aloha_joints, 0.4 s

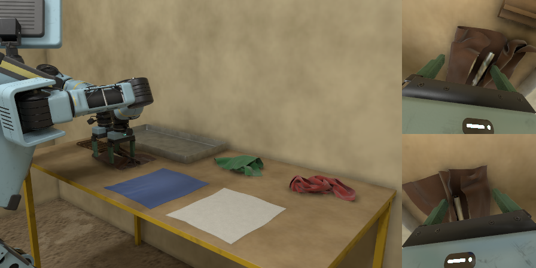R joints 123 17 -114 92 96 -68 -19, 506 -65 837, 0 -1 -100, -100 -1 0, 103. L joints 124 15 -116 90 98 -66 -19, 511 54 838, 0 -1 -100, 100 0 0, 106. Torso joints 405. Base. Camera -471 -1357 1366, 73 63 -26, 65 -76 1
[2.165, 0.269, -2.021, 1.565, 1.711, -1.149, -0.329, 0.97, 2.147, 0.303, -1.997, 1.598, 1.670, -1.182, -0.324, 0.94, 0.405, 0.000, 0.000, 0.000]

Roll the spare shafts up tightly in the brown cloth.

[2.137, 0.265, -2.030, 1.554, 1.687, -1.131, -0.326, 0.97, 2.119, 0.297, -2.006, 1.585, 1.646, -1.164, -0.320, 0.94, 0.405, 0.000, 0.000, 0.000]
